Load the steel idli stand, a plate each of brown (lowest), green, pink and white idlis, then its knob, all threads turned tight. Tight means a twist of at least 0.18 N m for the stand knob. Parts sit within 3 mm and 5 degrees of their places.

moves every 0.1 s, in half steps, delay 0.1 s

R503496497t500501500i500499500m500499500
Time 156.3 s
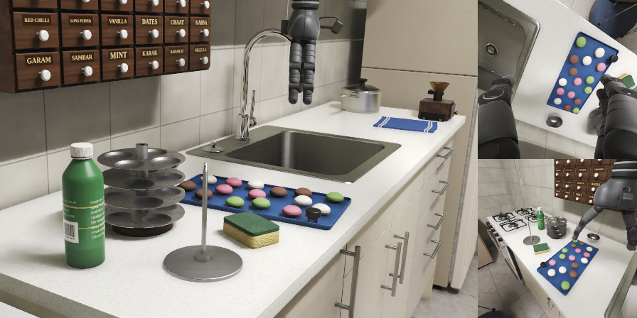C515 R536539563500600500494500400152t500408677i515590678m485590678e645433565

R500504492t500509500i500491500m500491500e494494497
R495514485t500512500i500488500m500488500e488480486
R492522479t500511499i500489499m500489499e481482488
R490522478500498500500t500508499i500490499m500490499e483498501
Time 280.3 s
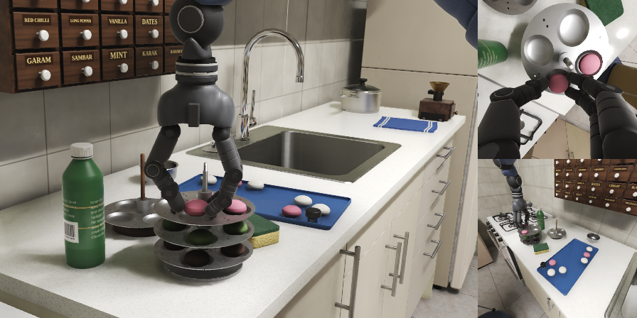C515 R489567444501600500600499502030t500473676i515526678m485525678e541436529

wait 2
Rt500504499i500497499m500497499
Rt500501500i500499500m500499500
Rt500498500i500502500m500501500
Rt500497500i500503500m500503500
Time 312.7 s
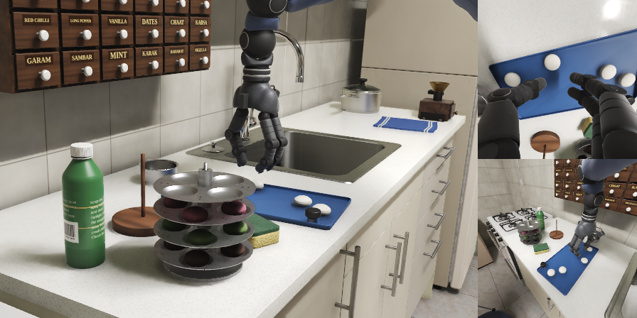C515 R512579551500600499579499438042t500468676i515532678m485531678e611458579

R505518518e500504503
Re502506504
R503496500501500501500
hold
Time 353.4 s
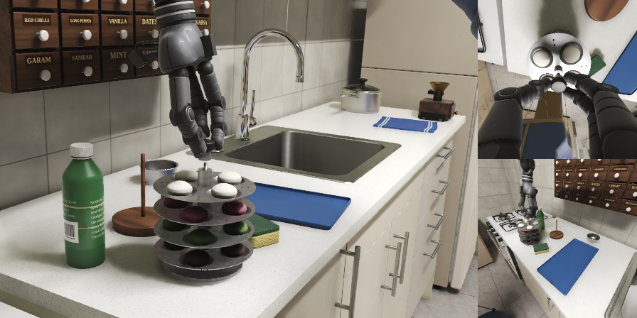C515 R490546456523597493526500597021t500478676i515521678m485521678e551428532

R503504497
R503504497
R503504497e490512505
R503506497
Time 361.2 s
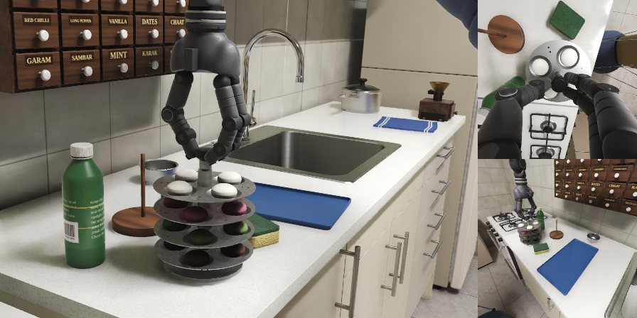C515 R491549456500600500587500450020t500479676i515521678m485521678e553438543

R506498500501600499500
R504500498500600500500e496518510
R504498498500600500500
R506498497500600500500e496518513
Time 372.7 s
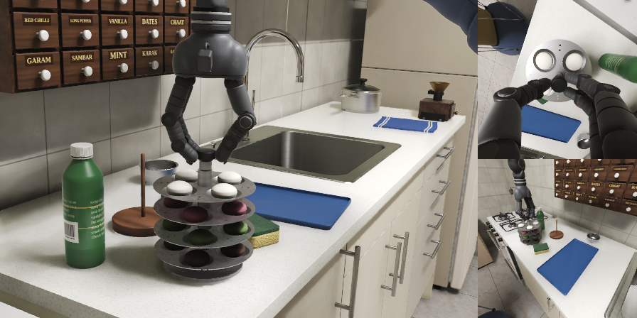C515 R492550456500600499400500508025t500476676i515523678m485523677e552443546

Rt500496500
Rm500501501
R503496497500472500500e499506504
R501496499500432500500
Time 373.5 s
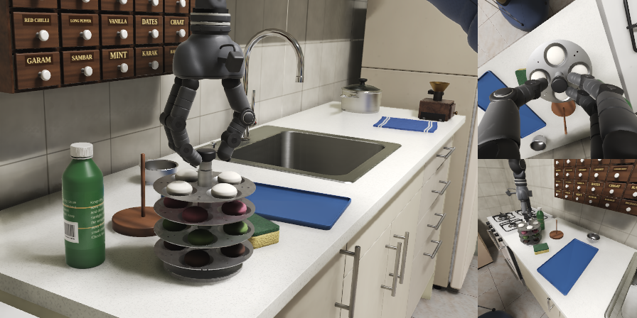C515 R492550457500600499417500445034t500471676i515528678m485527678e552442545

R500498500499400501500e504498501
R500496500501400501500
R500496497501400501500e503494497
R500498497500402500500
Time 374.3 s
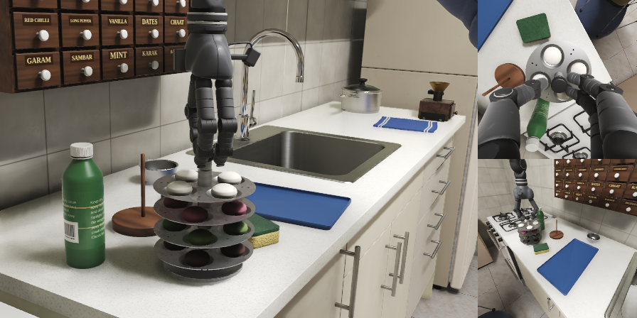C515 R491550457501600499545499410033t500471676i515527678m485527678e554437543

R501498496500400500500e503494497
R501498496499400501500
R501498496499400501500e503494497
R501496496500402500500
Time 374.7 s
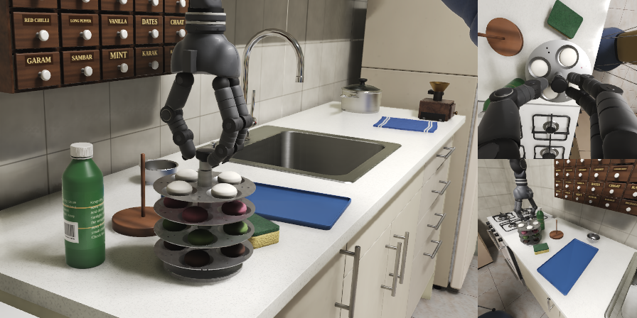C515 R491550456501600499592499462033t500471676i515527678m485527678e554435541

R503496494500400500500e503490494
R501496493499400501500
R503498494499400501500e506494497
R504496496501402501500
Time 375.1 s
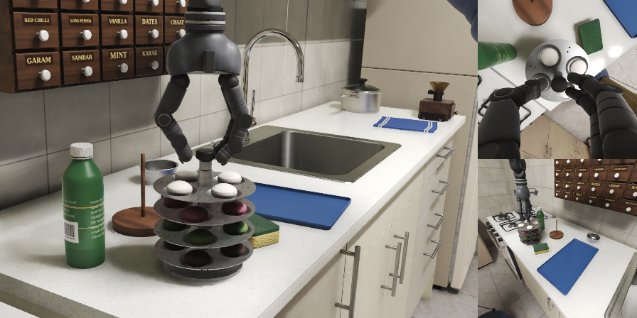C515 R491550456501600499595500532033t500471676i515527678m485527678e555432539

R504496496500400500500e504492496
R504496496499400501500
R504498498499400501500e504496501
R506498497500400500500
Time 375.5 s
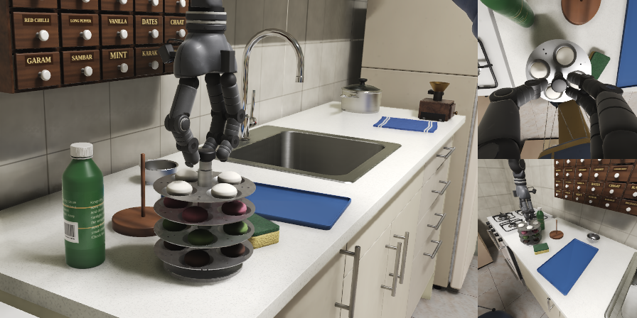C515 R491550455500600500550500587033t500471676i515527678m485527678e556429537

R506498497500402500500e504492496
R506498497500402500500
R504496498499400501500e510494498
R504496498499400501500
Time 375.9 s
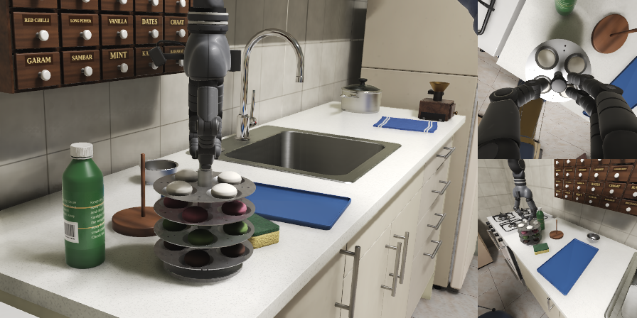C515 R492550455500600500481500598033t500471676i515527678m485527678e558426535

R506496500500400500500e507494498
R506496500500400500500
R504496498500402500500e506492497
R503498500500430500500
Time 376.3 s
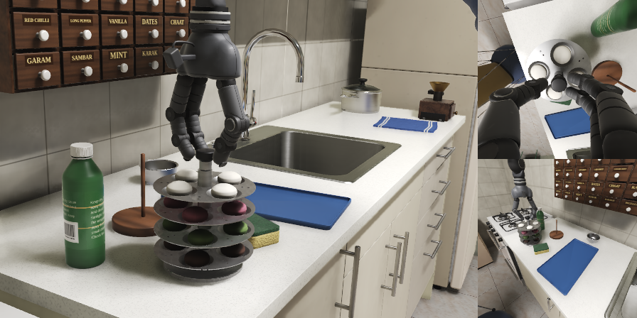C515 R492550456500600499421500561033t500471676i515527678m485527678e560423534

R501498499500468500500
hold
R503496497
Rt500501500i500498500m500498500
Rt500505500i500495500m500494500
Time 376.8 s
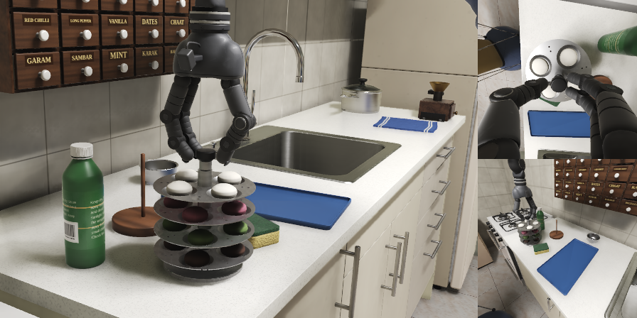C515 R492550456500600499409500541033t500471676i515527678m485527678e560422533

Ri500495500
Rt500505500i500495500m500494500
Rt500505500i500499500m500499500
Rt500505500
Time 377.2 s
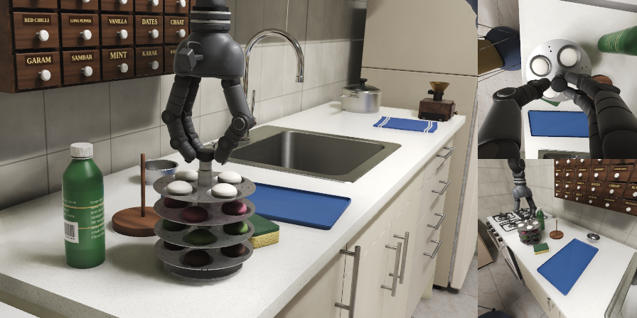C515 R492549456500600499409500541024t500476676i515523678m485522679e560422533

Rt500502499i500497499m500496499
Rt500505498i500493498m500492498
Rt500508497i500490497m500489497
R501498496500528500500t500508497e484536526
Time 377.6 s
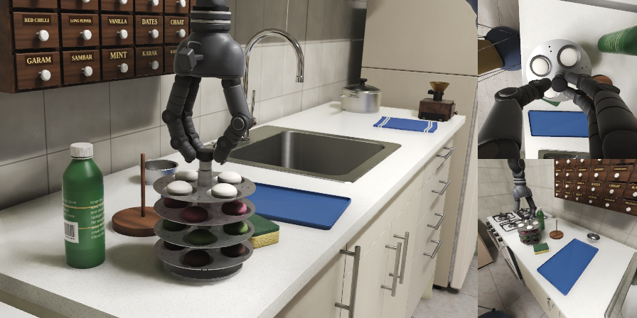C515 R492549456500600499409500541022t500478677i515523678m485522679e560422533

R501498496500568500500t500509497e478548534
R501498496500594500500
R500498494501600501500e488520511
R500498494503600500500
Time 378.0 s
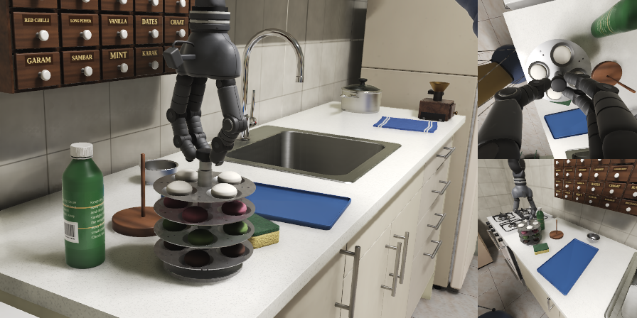C515 R492550456500600499432501573020t500478676i515521678m485520678e558428537

R500498494500600500500e489522512
R498498496500600500500
R500498497500600500500e491522513
R500498497500600500500
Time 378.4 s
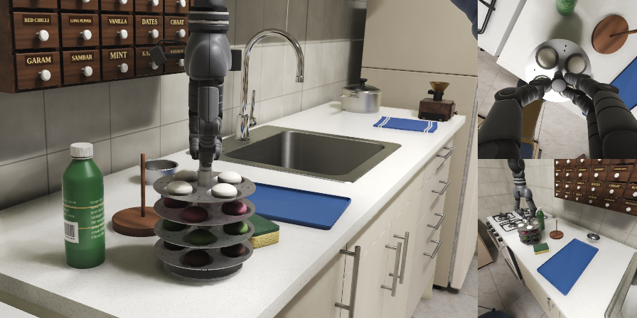C515 R491550455500600500498500600020t500478676i515521678m485520679e556430538

R499498499500600500500e492520512
R499498499500598500500
R499500499500598500500e493518510
R500498500500596500500e500506503
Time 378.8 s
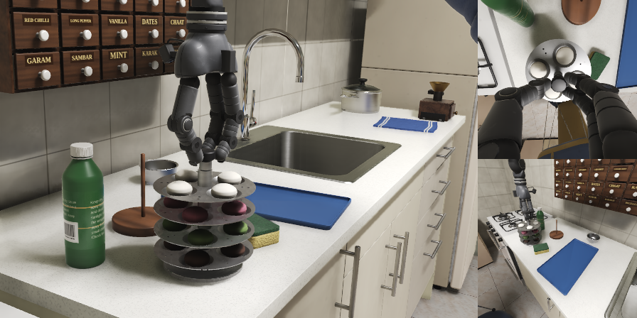C515 R491550456500600500564500577020t500478676i515521678m485520679e555433540

R500498500501596499500
R500498500503598500500
R500500500501600501500e496518513
R501500501500600500500
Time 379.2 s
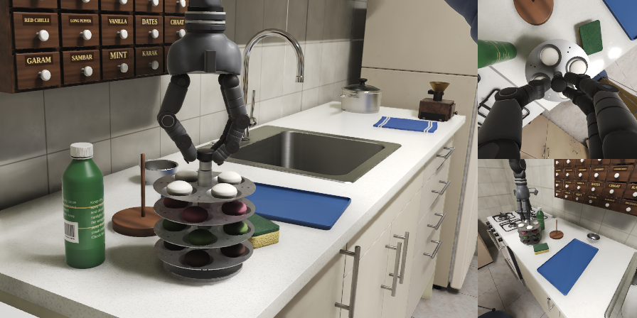C515 R491550456501600500598499517020t500478676i515521678m485520679e554433540

R501498501500600500500e495522517
R503500500500600500500
R503500500500600500500e496518513
R504500501501600499500e495518512
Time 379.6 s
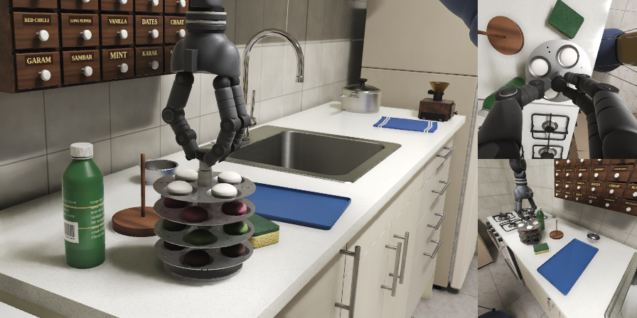C515 R491550456500600499585499448020t500478676i515521678m485520679e554437542

R504500501501598499500
R506500500501598499500e498518511
R506500500500600500500
R506500500500600500500e495520512
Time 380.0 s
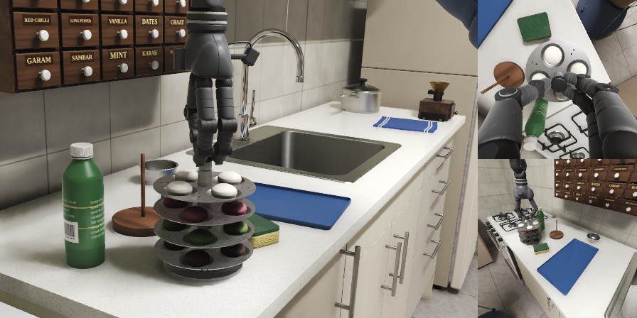C515 R491550457500600499530499405020t500478676i515521678m485520679e553439544

R506500497501600499500
R506500497501600499500e493518507
R506500497500600500500
R506500497500600500500e496518510
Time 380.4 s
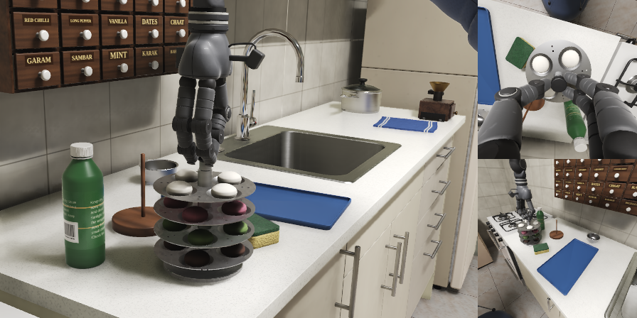C515 R492550457500600499460499408020t500478676i515521678m485520679e552441545

R507500495501598499500
R505500494501596499500
R505500494500596500500
R505500494500598500500
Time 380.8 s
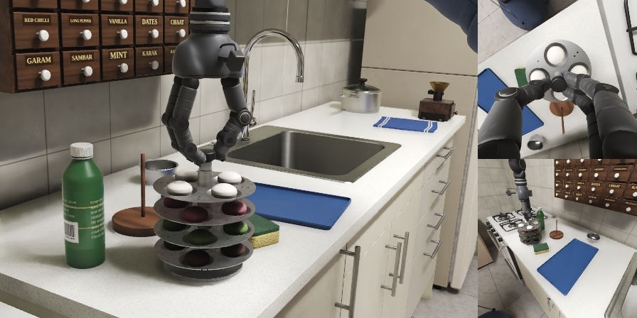C515 R492550456500600499410500457020t500478676i515521678m485520679e552442546

R504500496500578500500
R504500496501540499500
hold
hold
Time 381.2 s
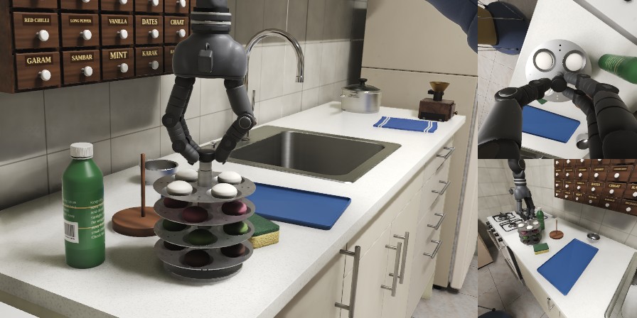C515 R492550456500600499400500508020t500478676i515521678m485520679e552442545

Rt500507498i500494499m500493498
Rt500502499i500498499m500498499
Rt500499500i500501500m500501500
Rt500498500i500502500m500502500
Rt500497500i500503500m500503500
Rt500496500i500504500m500504500
Rt500495500i500506500m500507500
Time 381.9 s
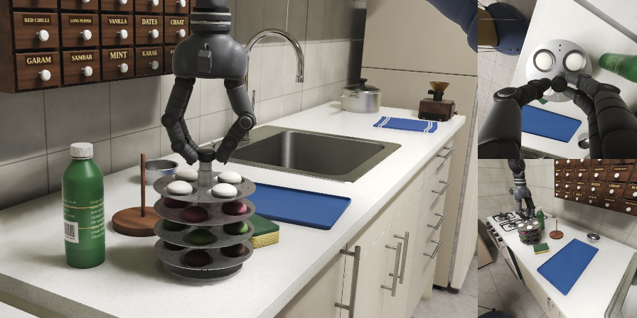C515 R492550456500600500400500509025t500476676i515523678m485522678e552442545

hold
Ri500501500
Rm500500499
R501498499500494500500m500499500
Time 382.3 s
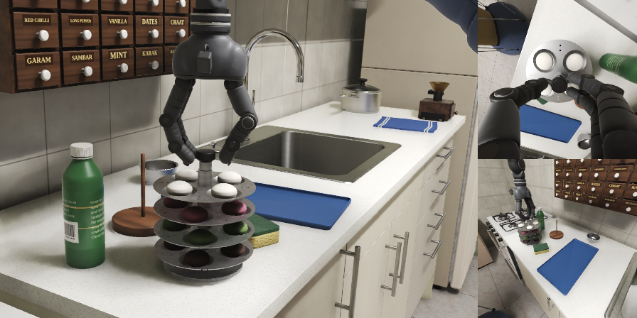C515 R492550456500600499400500508035t500471677i515528678m485529678e552442545

R501496499500460500500e502506507
R503496500499426501500m500499500
R503496500499408501500e507498504
R501496501500404500500
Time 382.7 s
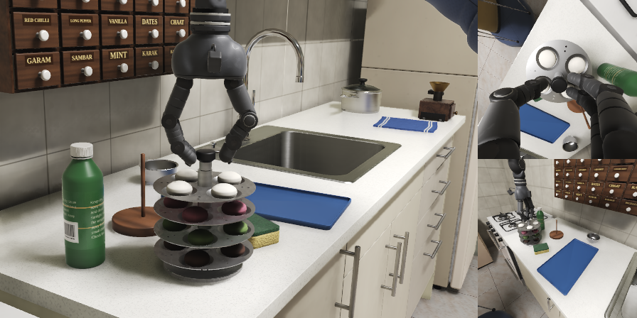C515 R492550456500600499402500481034t500471677i515527678m485528678e552442545

R500498500500402500500e503496500
R499498499500402500500
R499498499499404501500e504498501
R500496500499404501500
